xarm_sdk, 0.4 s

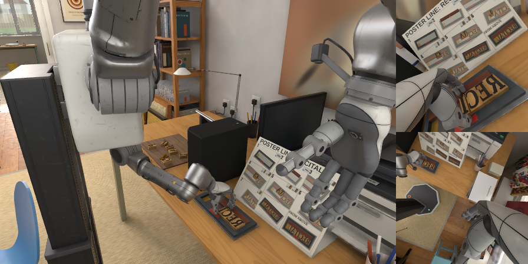R 278 -504 527, -79 1 -61, 61 0 -79, 104, tips 9 -10 133, 25 112 135, 7 113 135, -11 113 131. L 439 10 35, 6 1 -100, -98 -20 -6, 54, tips 13 -15 134, 26 -85 136, 7 -86 136, -11 -46 61. Base. Camera 30 -735 750, 34 85 -40, 93 -37 0
right.set_servo_cartesian([278.3, -503.6, 526.6, -127.8, -0.1, 89.6])
right.set_gripper_position(850)
right.move_thumb(8.8, -10.0, 133.1)
right.move_index(24.9, 112.3, 134.9)
right.move_middle(6.5, 112.7, 135.3)
right.move_ring(-11.4, 113.2, 131.3)
left.set_servo_cartesian([439.0, 9.6, 34.9, -176.5, 0.1, -78.3])
left.set_gripper_position(447)
left.move_thumb(12.7, -14.9, 134.0)
left.move_index(25.7, -85.4, 135.6)
left.move_middle(7.0, -85.9, 135.8)
left.move_ring(-10.8, -46.0, 60.6)
base.move(0.0, 0.0, 0.0)

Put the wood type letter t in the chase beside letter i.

right.set_servo_cartesian([278.5, -503.7, 526.6, -127.8, -0.1, 89.6])
right.move_thumb(8.8, -9.9, 133.1)
right.move_index(24.9, 112.2, 134.9)
right.move_middle(6.5, 112.7, 135.4)
right.move_ring(-11.4, 113.0, 131.4)
left.set_servo_cartesian([432.7, 15.5, 69.6, -176.5, 0.1, -77.9])
left.set_gripper_position(492)
left.move_thumb(12.1, -13.2, 134.1)
left.move_index(25.7, -87.8, 135.6)
left.move_middle(7.0, -88.9, 135.8)
left.move_ring(-10.8, -44.1, 70.6)
